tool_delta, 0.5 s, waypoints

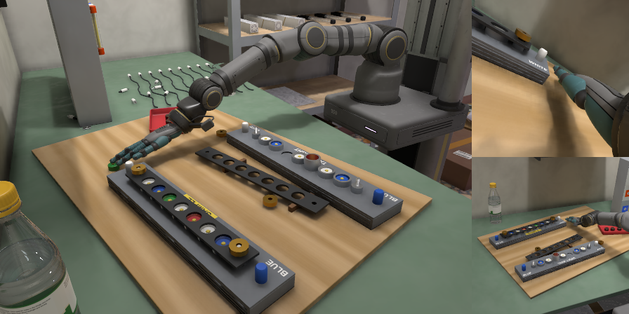R -200 415 719, -16 94 -30, -92 -25 -30, 25, tips 47 87 63, 22 119 84, 4 130 84. Base. Camera 411, -1 47 88, 100 3 0

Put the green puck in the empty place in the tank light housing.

R496457488501500500499t500500501i500503496m500498502 B500500500
